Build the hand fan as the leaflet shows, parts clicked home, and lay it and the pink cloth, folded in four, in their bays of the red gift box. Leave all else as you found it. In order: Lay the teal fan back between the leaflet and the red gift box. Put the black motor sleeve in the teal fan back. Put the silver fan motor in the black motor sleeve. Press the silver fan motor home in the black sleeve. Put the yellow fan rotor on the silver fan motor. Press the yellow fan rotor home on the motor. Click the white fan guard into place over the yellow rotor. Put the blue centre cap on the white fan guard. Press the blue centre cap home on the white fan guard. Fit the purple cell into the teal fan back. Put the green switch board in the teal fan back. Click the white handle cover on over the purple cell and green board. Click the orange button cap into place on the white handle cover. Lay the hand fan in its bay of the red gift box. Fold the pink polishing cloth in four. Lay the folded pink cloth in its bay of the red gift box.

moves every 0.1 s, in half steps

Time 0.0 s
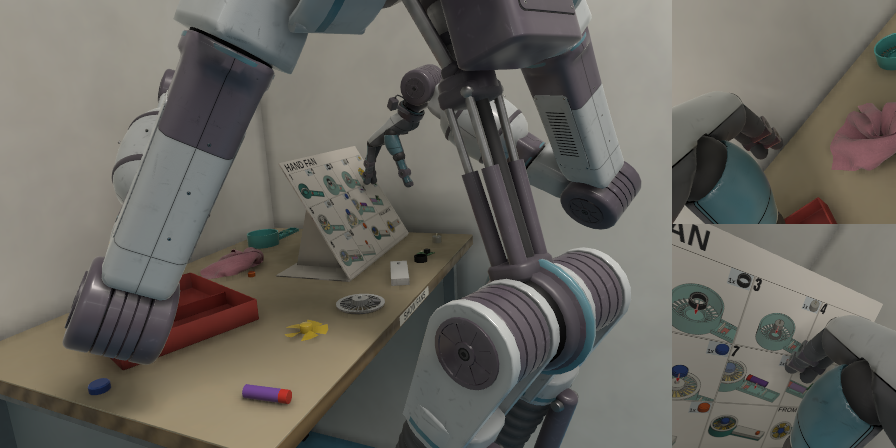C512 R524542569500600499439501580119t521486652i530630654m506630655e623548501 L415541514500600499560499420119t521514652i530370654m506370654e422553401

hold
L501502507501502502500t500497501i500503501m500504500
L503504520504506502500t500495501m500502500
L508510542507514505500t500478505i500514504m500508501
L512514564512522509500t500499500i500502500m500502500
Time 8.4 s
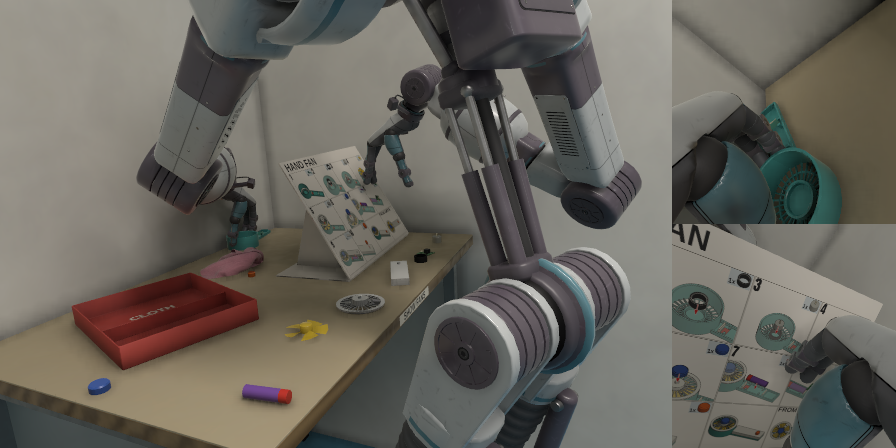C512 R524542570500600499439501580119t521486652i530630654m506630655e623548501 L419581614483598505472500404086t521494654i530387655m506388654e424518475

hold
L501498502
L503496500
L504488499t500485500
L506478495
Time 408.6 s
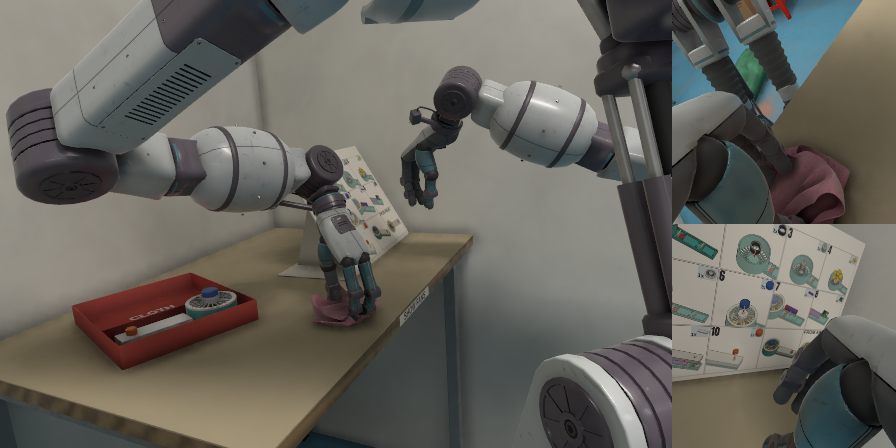C512 R538548528500600501462500593032t522532653i530584655m506584654e651536471 L491583467496600507447492584044t521473653i530407655m506410655e407502413

L495502507495500497500t500502500i500498500m500499500
L497504505495500497500t500506500i500495500m500496500
L495504507495500497500t501504500i500501500m500499500
L496504508495500497500t501508500i500498500m500496500
L496504508493502495500t501511500i500494500m500493500
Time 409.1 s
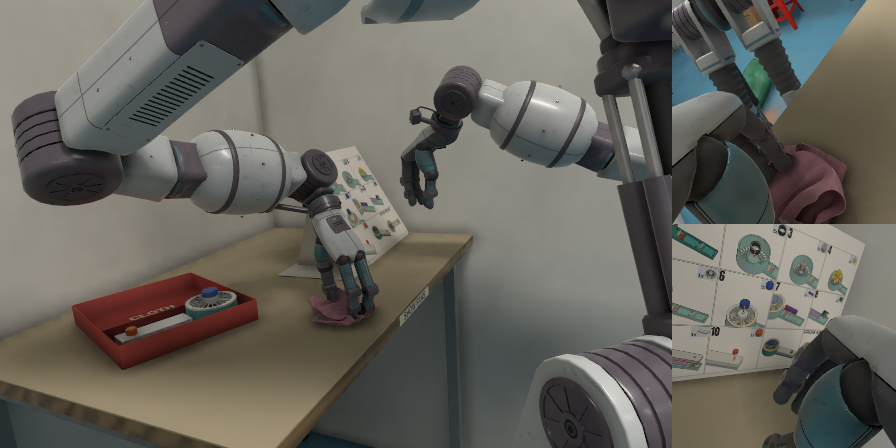C512 R538548528500600501462500593032t522532653i530584655m506584654e651536471 L490584468500600501447499585055t522480653i530403655m506405655e408502415

L498504504495500497500t500514500i500490500m500491500
L500504503496500498500t500513500i500491500m500493500
Lt500510499i500498500
Li500502500
hold
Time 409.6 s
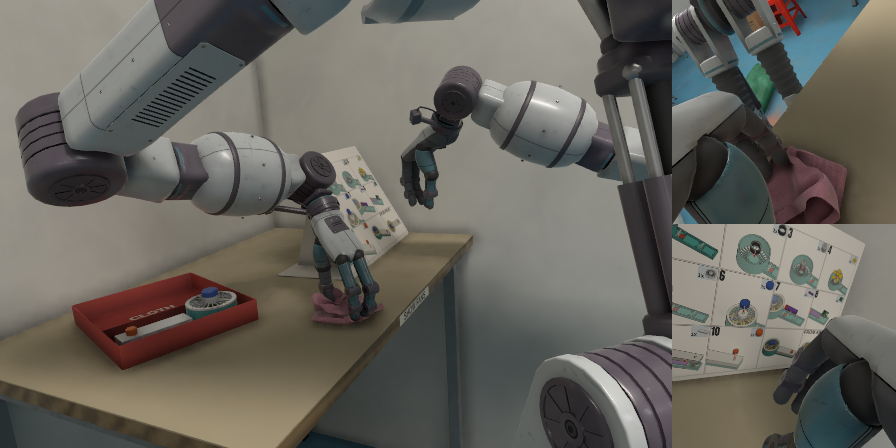C512 R538548528500600501462500593032t522532653i530584655m506584654e651536471 L490584469501600499447502585075t522492652i530397655m506397655e409503415

L500502500t500496501i500502500m500502500
Lt500486501i500506500m500504500
Lt501479500i500510500m500506499
Lt501481499i500509499m500506499
Li500506499m500506499
Lt500494499i500504500m500506500
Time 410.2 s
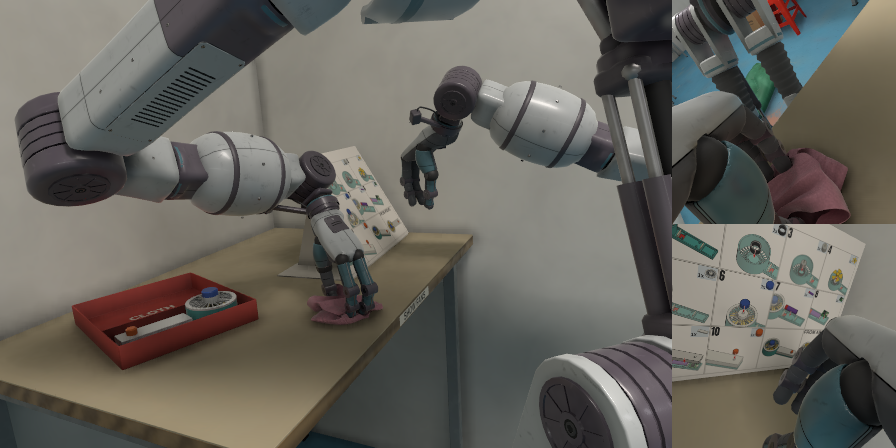C512 R538548528500600500462500593032t522532653i530584655m506584654e651536471 L490584469501600499447501585047t522474653i530407654m506405654e408503415

Lm500505500
Lt500499500
Li500501500m500503500
Lt500500501
L500502500500500500500t500500501
L500500500505500503500t500504501i500497501m500497501
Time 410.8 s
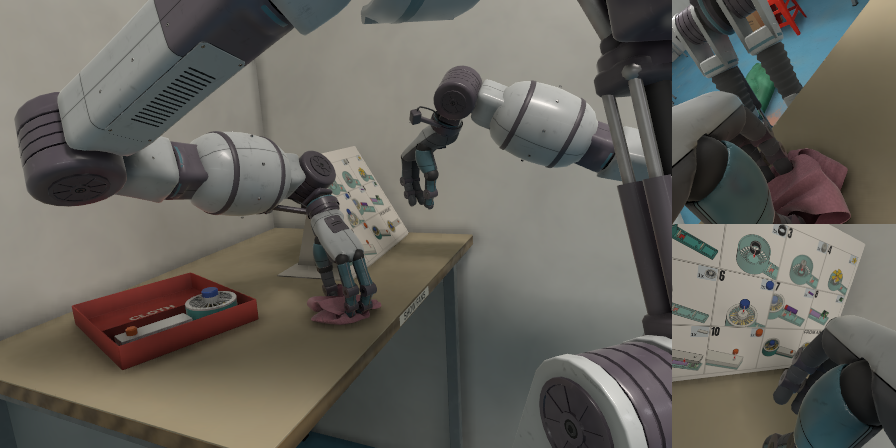C512 R538548528500600501462500593032t522532653i530584655m506584654e651536471 L490584469501600499447501585042t521473653i530409654m506411654e408503415

L500498503509500505500t500502500i500499500m500498501
L498496504509500505500t500506500i500496500m500494501e494488499
L497498505t500501500i500501500m500499500
L497500505500500500500t500504500i500497500m500496500
L497502505496500498500t500501500i500499500m500499500
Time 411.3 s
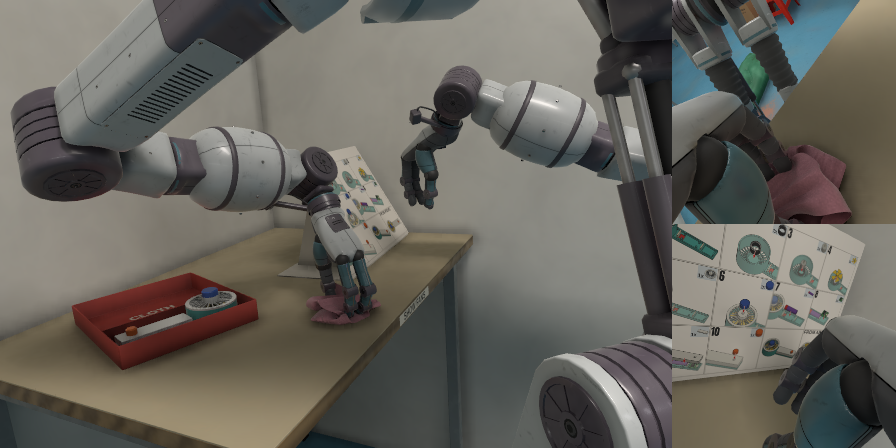C512 R538548528500600500462500593032t522532653i530584655m506584654e651536471 L489583470498600504447496585051t521478653i530406655m506406655e408501415

L495502507495500497500t500504500i500496500m500496500
L495504507492500496500t500507500i500493500m500494500
L498504504492500496500t500510500i500491500m500491500
L500504503495500497500t500511500i500490500m500489500
Lt500514500i500489500m500489500
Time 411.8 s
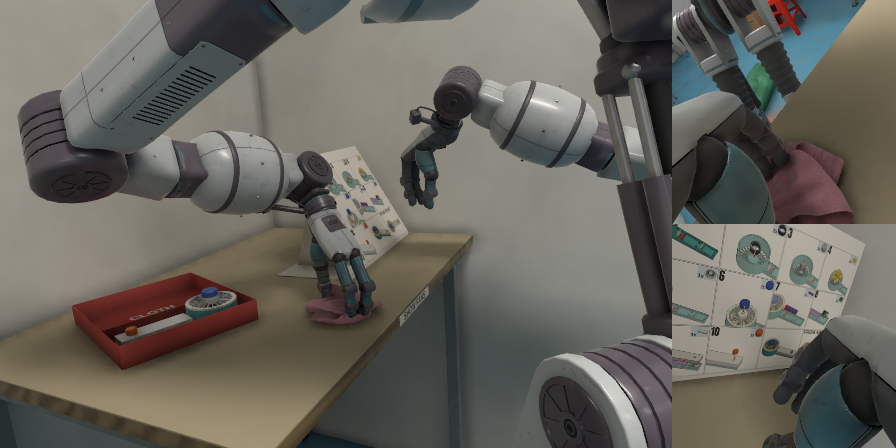C512 R538548528500600501462500593032t522532653i530584655m506584654e651536471 L489584471501600499447502585073t521488653i530394655m506394655e409502417

Lt500515500i500491500m500490500
L500500500t501514499i500494500
L500494500t501509499
L500482500t500502500
L500472500t500495501i500502500m500501500
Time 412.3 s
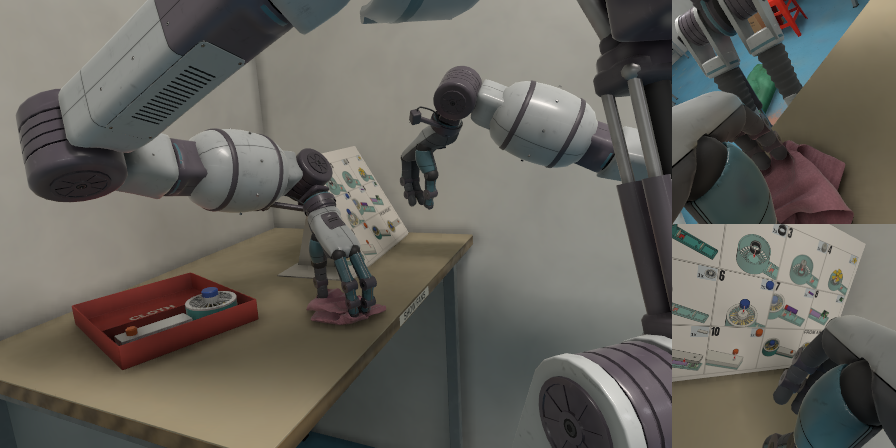C512 R538548528500600500462500593032t522532653i530584655m506584654e651536471 L489582471501600499447502585096t522503653i530387655m505386655e408502417

L500464500500498500500t500486501i500506500m500504499
L500458500500494500500t500485501i500507500
L498452501500478500500t500502500i500499500m500501500
L500452503500462500500t500504500i500500499m500502501
L500456503500450500500t500501499i500504499m500506500
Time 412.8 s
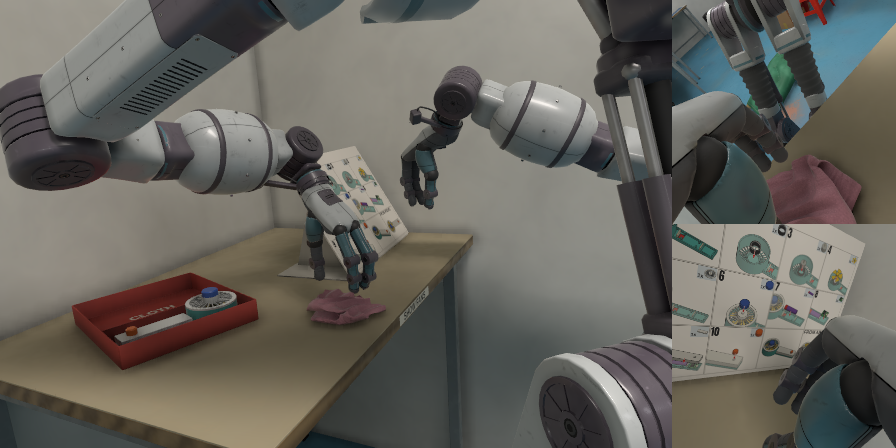C512 R538548528500600500462500593032t522532653i530584655m506584654e651536471 L489571472501600499432501573084t522496654i530392654m506391655e405497413

L500460503500446500500t500493499i500508500m500509500e471468457
L500468503500454500500t500490500m500505500
L501478502502466499500t500490500i500506500m500505500
L501490502502482499500t500496500i500504500m500504500
Lt499497500m500504500
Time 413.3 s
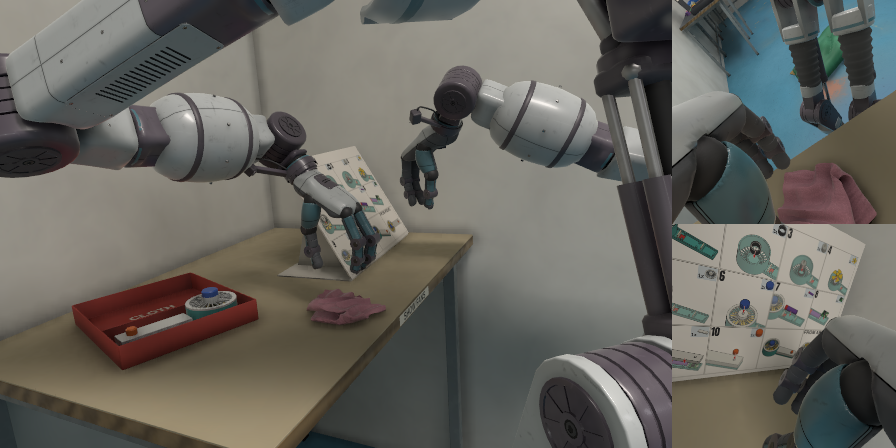C512 R538548528500600501462500593032t522532653i530584655m506584654e651536471 L489565472500600500413500550063t522484653i530401654m506400654e400492405

Lt500498500i500503500m500501500
Lt500490499i500507499m500503499
Lt500499500i500499500m500501500
L500498503t499500500i500501500m500503500
L501496512t500499500i500503500m500505500
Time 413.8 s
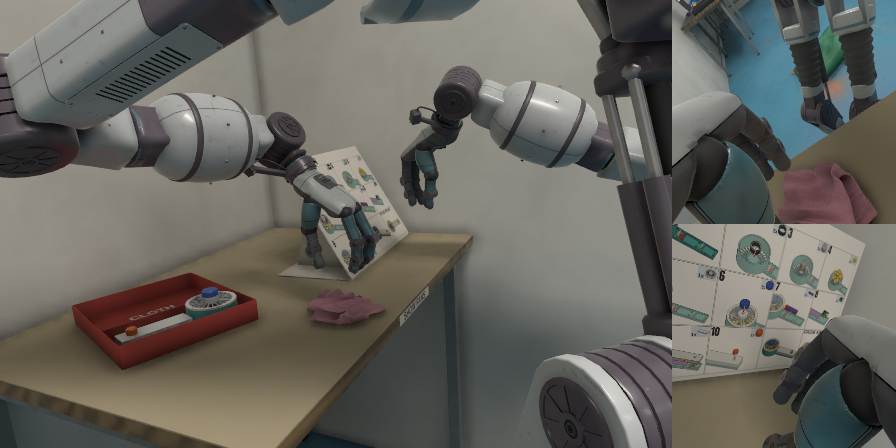C512 R538548528500600501462500593032t522532653i530584655m506584654e651536471 L489564472501600500413501550056t521480653i530404654m506404654e400492405

L503492523t500494500i500509500m500508500
L505488539t500490500i500504500m500504500
L505484549t500496500i500503500m500504500
L506484553500500503500t500497500i500503500m500504500
L506486546t500500499i500501500m500501500
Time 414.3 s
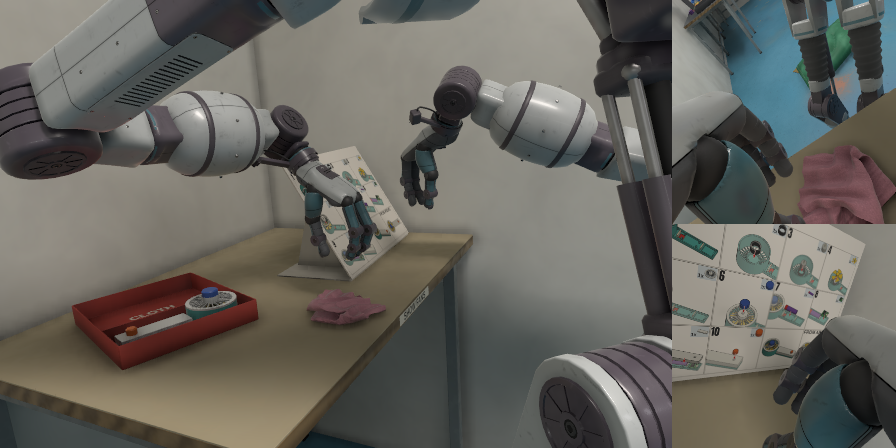C512 R538548528500600501462500593032t522532653i530584655m506584654e651536471 L490561483500600500413500550040t521472653i530412654m506412654e403494412

L504490535t500494499i500504500m500501500
L502494522t500499500i500501500m500502500
Lt500497500i500502500m500501500
Lt500502501i500499501
Lt500498500i500501500m500501500
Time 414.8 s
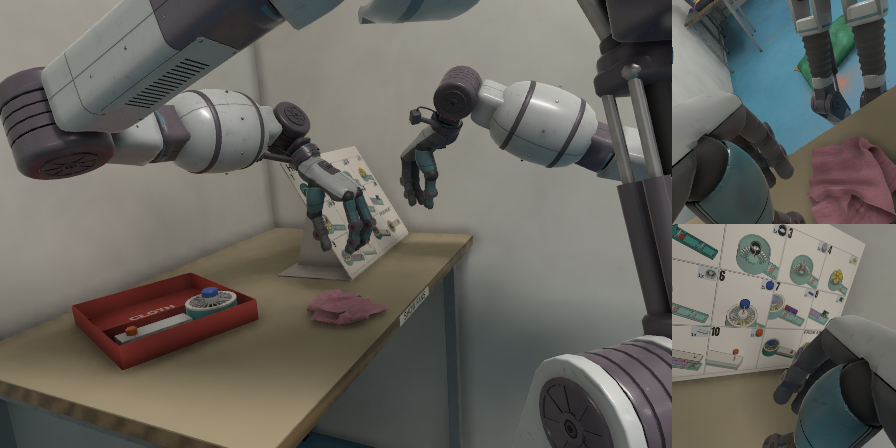C512 R538548528500600501462500593032t522532653i530584655m506584654e651536471 L490560487500600500413500550036t521470653i530414655m506413654e405494416

Lt501492499i500506499m500503500
Lt500499500i500502500m500501500
L495504494500504500500t500498500i500503500m500503500
L487510487500510500500t499501500i500499500m500500501
L474518477499518498500t500495499i500503499m500502500
